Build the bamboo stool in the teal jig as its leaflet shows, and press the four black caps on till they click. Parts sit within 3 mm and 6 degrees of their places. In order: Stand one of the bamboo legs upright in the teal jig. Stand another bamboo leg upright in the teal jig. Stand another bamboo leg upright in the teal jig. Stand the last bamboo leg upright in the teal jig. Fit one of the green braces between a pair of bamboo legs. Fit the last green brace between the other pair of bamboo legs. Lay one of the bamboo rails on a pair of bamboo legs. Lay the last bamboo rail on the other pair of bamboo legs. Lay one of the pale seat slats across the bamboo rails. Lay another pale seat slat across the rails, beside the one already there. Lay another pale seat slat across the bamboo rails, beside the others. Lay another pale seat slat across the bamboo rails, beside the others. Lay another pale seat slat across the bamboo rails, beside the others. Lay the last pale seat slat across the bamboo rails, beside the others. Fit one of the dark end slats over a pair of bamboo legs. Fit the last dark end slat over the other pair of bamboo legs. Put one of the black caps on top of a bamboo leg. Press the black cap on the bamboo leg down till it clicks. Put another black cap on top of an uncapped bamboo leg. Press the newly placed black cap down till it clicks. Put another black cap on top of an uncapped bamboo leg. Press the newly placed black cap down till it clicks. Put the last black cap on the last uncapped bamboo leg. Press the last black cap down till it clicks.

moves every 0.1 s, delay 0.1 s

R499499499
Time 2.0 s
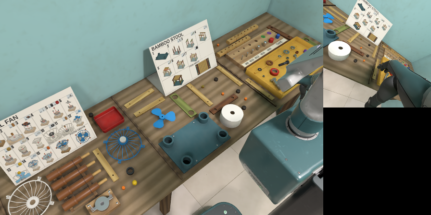C553 R660741454500600500450500587096t515488623i521606624m504606625r487607622l472604602e698629390

hold
Re499501499
hold
Re497501498
Re495501497
R499499499e494502496
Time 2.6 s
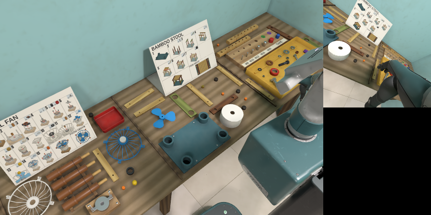C553 R660741454500600500450500587096t515488623i521606624m504606625r487607622l472604602e697629390

Re494501495
Re493502495
Re492503494
Re491503494
Re491503494
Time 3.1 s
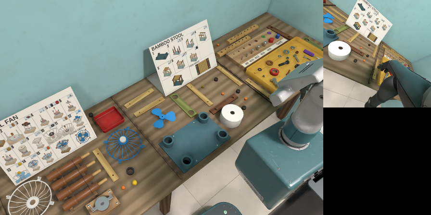C553 R660741455500600500450500587096t515488623i521606624m504606625r487607622l472604602e692630386

R500499499e491504494
Re491505494
Re492505495
R499500499e493505496
Re495505497
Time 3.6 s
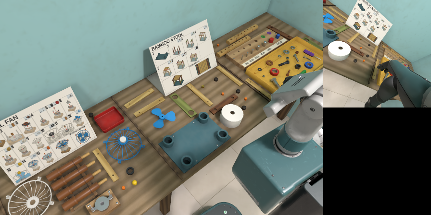C553 R660741454500600500450500587096t515488623i521606624m504606625r487607622l472604602e688631383

Re496504498
hold
hold
hold
hold
hold
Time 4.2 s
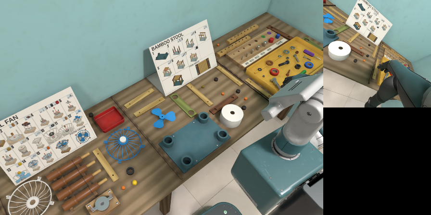C553 R660741454500600500450500587096t515488623i521606624m504606625r487607622l472604602e686631382

hold
R498501500
R495502503501501501500
R490504508503502502500
R484505513505502504500
R477507516506503505500
R471508519506504506500
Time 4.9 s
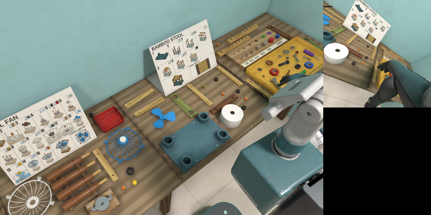C553 R655743459496600505453493588096t515488623i521606624m504606625r487607622l472604602e691639385

R466508521506505506500
R461508521506505507500e517543515
R456507520505506507500e517549516
R452506517503506507500e512552521
R449504512500505506500e507552524
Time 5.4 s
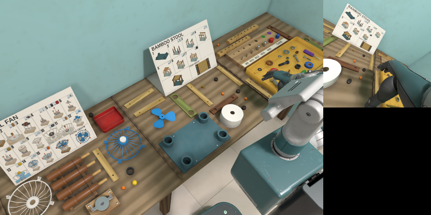C553 R637747470486598515462481590096t515488623i521606624m504606625r487607622l472604602e697655392

R445502507498503505500e501552527
R444499501496502504500e494550529
R444497495495500504500e490548529
R445495490494497503500
R447492484493495501500
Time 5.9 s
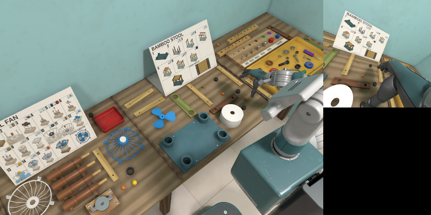C553 R608748473478597510468483593096t515488623i521606624m504606625r487607622l472604602e696683407

R451491480492494500500
R457489478493493500500
R464489478494492499500
R470489480495492499500
R476491482496493499500
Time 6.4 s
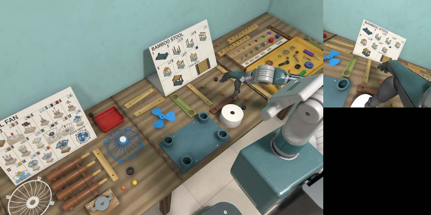C553 R583744463477597494458495590096t515488623i521606624m504606625r487607622l472604602e685700420

R484493486497495499500
R491495491498496499500
R496497495
hold
hold
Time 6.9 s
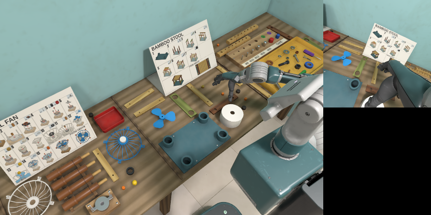C553 R576741457480597487450501586096t515488623i521606624m504606625r487607622l472604602e679704425

hold
hold
hold
R499499498
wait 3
B500501500
B500507501
B500516503
B499527505
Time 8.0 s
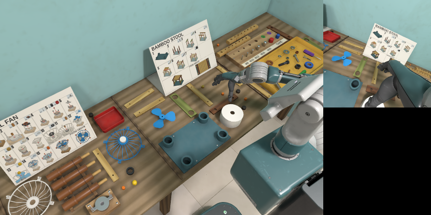C553 R575741457479597487450501586096t515488623i521606624m504606625r487607622l472604602e678704425

B499536506
B499545507
B499552508
B498558510
B498562511
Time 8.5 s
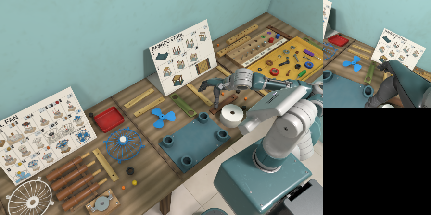C553 R554741445480597487448500585096t515488623i521606624m504606625r487607622l472604602e658705416

B498566511
B498568511
B498569511
B498569512
B498567511
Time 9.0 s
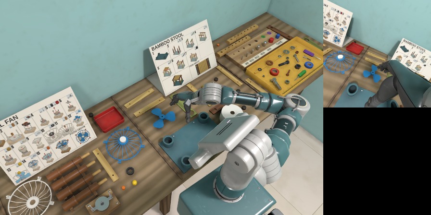C553 R519741424480597486444501583096t515488623i521606624m504606625r487607622l472604602e625704399

B498564511
B499559510
B499554509
B499546507
B499538506
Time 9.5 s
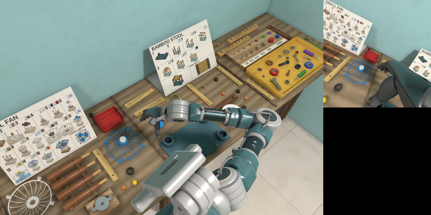C553 R487741403481597486441501581096t515488623i521606624m504606625r487607622l472604602e594704382

B499530505
B499521504
B500511502
hold
hold
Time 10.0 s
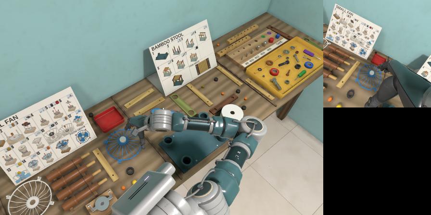C553 R474740393481597485440501580096t515488623i521606624m504606625r487607622l472604602e581704374

hold
hold
hold
hold
hold
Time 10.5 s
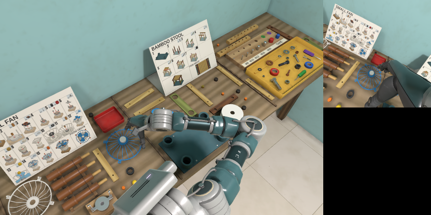C553 R474741394481597485440500580096t515488623i521606624m504606625r487607622l472604602e580704375

hold
R494500498t500502501i500498501m500497500r500497500l500498501
R486500497500500501500t500508501i500492501m500492500r500492500l500494503
R474501495499500502500t500511501i500489501m500488500r500488500l500492504
R465503494498500502500t500512500i500487500m500488500r500488500
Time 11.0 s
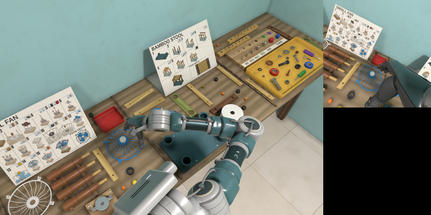C553 R471741393481597485440500580096t515491624i521602625m504603625r488603622l472602604e578706376

R455504493498500502500t500512500i500489500m500488500r500488500l500496502
R449504493498500503500t500513500i500488500m500488500r500488500l501493503
R446503492498500504500t500514500i500488500m500488500r500488500l501488503
R447504492498500504500t500513500i500488500m500488500r500488500l501484502
R447503492498500504500t500501500i500499500m500499500r500494500l500490500e451512504
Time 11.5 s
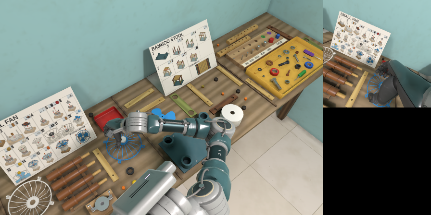C553 R447743390476595481439501579058t515511624i521583625m504584625r488584622l473590609e554718382

R447505492498500503500t500508499i500496499m500498499r500495500l500493500e452509502
R448508492498500503500t500499500i500497500m500497500r500498500l499500500
R449513492498500504500t500503500i500495500r500497500l500497500
R451518493498500504500t500502500m500496500
R454524494498500504500t500509499i500496499
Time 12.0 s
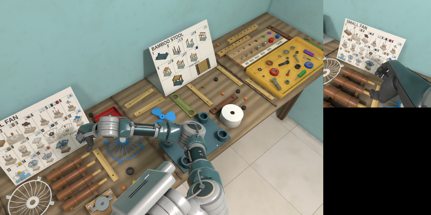C553 R416748387470592476439501579042t515518624i521574625m504576625r488575622l472578609e524725381

R455528494498500504500t501521496i500490498m500496499l500499500
R457531494498501504500t500501500i500499500m500499500
R463535494498501504500t500494501i500503501
R471538495498500503500e478511485
R481538497499500502500
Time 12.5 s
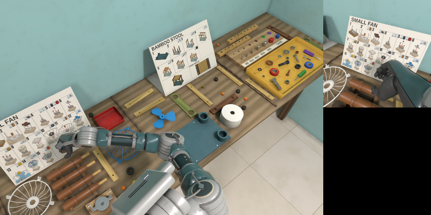C553 R394762384465589472439501579031t515526623i521571625m504573625r488574622l473576609e509731375

R490534499
R497527499
R499518499
R500509499
hold
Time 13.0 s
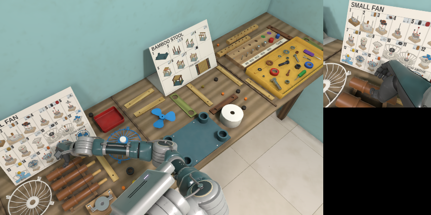C553 R389778384464588471439501579037t515521624i521573625m504574625r488574622l473576609e504736369

hold
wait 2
R502504497
R503509496
R503514495
R503518495500500501500
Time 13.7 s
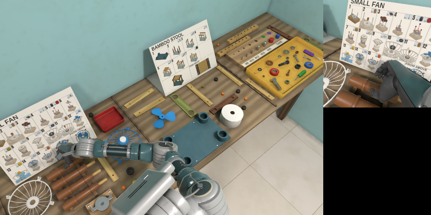C553 R389781383464589471439501579038t515521624i521573625m504574625r488574622l473576609e505737368

R502519496
R501516498
R500512498
R500508498
hold
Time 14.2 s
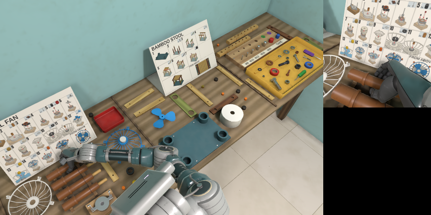C553 R390789382463588471439500579038t515521624i521573625m504574625r488574621l473576609e506741366

hold
R500502498t500502500i500497500m500498500r499498501l500497500
R500501498t500504500i500495500m500496500r499496501l500495500
Rt500504500i500495500m500496500l500495500
Rt500499500i500495500m500496500r500495500l500495500
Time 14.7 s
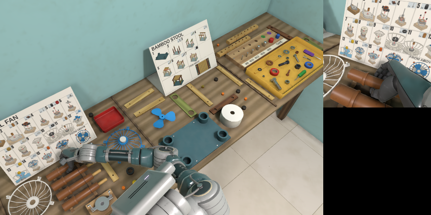C553 R390789383463588472439499579033t515523624i521570625m504571625r488572622l472573609e506741366

Ri500495500m500496500r500494500l500495500
R501502497i500499500m500496500r500494500l500499500
Ri500501500m500496500r500495500l500501500
Rm500496500r500495500l500501500
R501501498m500496500r500494500
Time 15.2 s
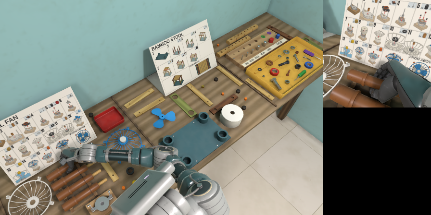C553 R390789382463588472439500579030t515521624i521567626m504565625r488565622l473572609e506741366

R501498498t500507499i500496499m500499499r500496500
R500493498t501519496i500489497m500497498e499495504
R500482498t502527493i499486496m500495498l500498500e500492507
R500472499t502522494m500494498l500499500e500490509
R500461499t502522494i499486496m500492498r500498500l500499500
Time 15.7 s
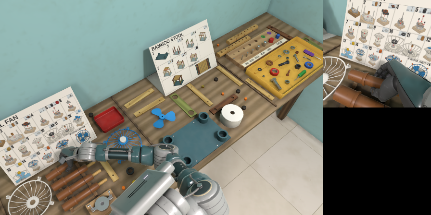C553 R390783382463588471439500579025t515525624i521566625m504565625r488561622l473571609e507739368

R500453500t503524492i500483495m501491497l500499500
R501449499501499500500t503528490i500481494m501490496
R501447499502499499500t504531488i499480493m501490496r500494498l500498500
R501446500502498499500r500495498e496476514
R502446499503497500500t503531489r500496498e497475514
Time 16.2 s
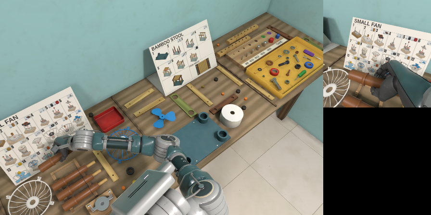C553 R391756383464589472438499578024t516525624i520566625m504564625r488558622l473569609e506729375

R503446500503497500500r500499499l500498500e497475513
R503446500503497500500e495474511
R503447500504497500500e494473510
R503447500504497500500i500480493r500497499l500498500
R504447500503497499500
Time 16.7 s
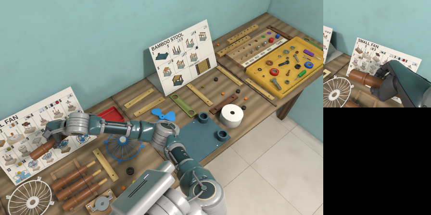C553 R392731383465590476434494575024t516525624i520566625m504564625r487559621l473567609e505718380

R504447500503497499500
R507448501504497500500r501498500l500498500
R511451503504497500500
R513457505503498500500
R513465504502498500500t502531488r500500499l500498500e505479506
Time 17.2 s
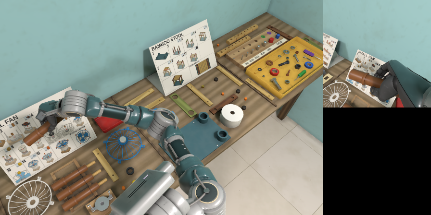C553 R397703385466592480430490571024t516525624i521566625m504564625r488558622l473565609e502704384

R510476503
R507485502501499500500
R504493500t502531489r500497499l500498500
hold
hold
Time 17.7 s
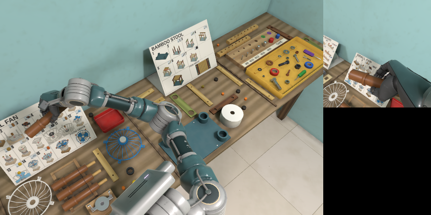C553 R401694387467592481429489569024t515525624i521566625m504564625r487559621l473562609e505697386

Rl500498499
B499499500
B490498500
B476495501
R502497496501500500500 B462493502
B456491502
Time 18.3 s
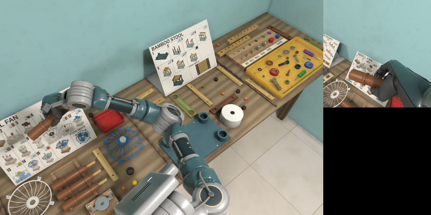C553 R405695383467592480429489569024t515525624i521566625m504564625r487558621l472560608e508697383

B460492502
B474495501
hold
Rt501531489
hold
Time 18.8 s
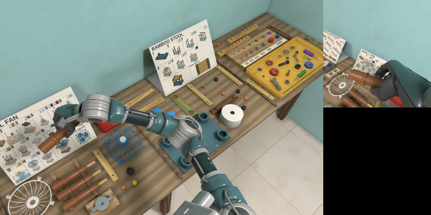C553 R417694372467592481429488569024t515525624i521566625m504564625r487558621l472560608e520697371

hold
hold
hold
hold
hold
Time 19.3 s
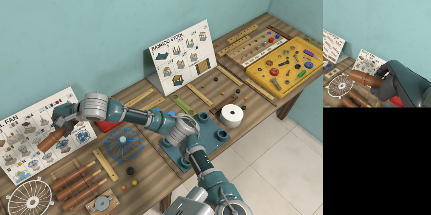C553 R416694373467592481428488569024t515525624i521566625m504564625r487559621l472560608e519697372

hold
R500500498
R502499499
R506500501502498500500
R512501503505496500500
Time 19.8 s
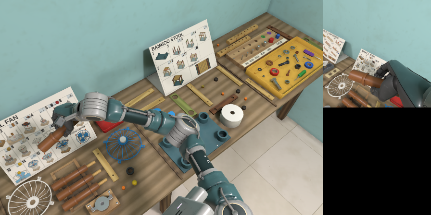C553 R416694373467593482428488568024t515525624i521566625m504564625r487559621l472560608e520697372

R520502507508494500500
R528502510510492500500
R535504512513489500500
R538505513515488499500
R539505514515488499500
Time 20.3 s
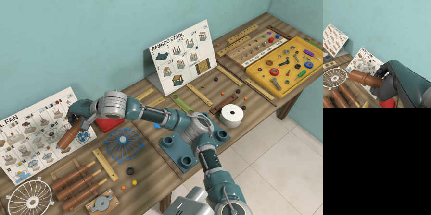C553 R430696379469595494419477554024t515525624i521566625m504564625r487559621l472560608e533700375

R539504514514488499500
R539505514514488499500
R539506515515488500500
R539506515515487500500
R540506514514487499500e548499492
